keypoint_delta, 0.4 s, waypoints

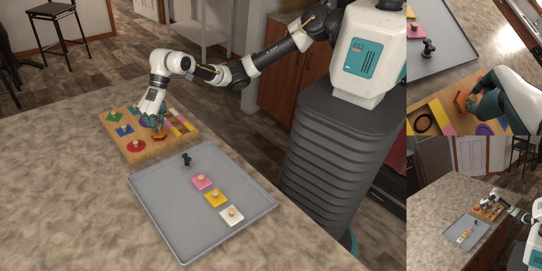R -159 595 753, 1 100 0, -42 1 -91, 3, tips 15 33 124, 16 57 126, 7 45 63, -10 43 56, -22 42 51. Base. Camera 662, -1 64 77, 100 1 0

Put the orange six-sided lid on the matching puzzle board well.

R500505500499499497503499505t501511496i502488496r500500500l501499501 B500500500
